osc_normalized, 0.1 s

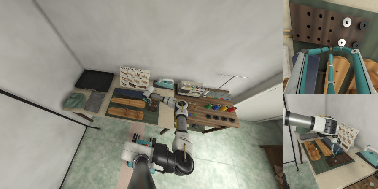R 587 56 855, 0 0 -100, -96 28 0, 19, tips 0 -16 200, 14 8 199, -14 8 199. Base. Camera 43 11 1993, 48 12 -87, 23 -97 0

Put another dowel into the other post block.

[0.000, -0.001, -0.010, 0.000, 0.000, 0.000, 0.78, 0.000, 0.000, 0.000, 0.000, 0.000, 0.000, 0.000, 0.000, 0.000, 0.000, 0.000, 0.000]
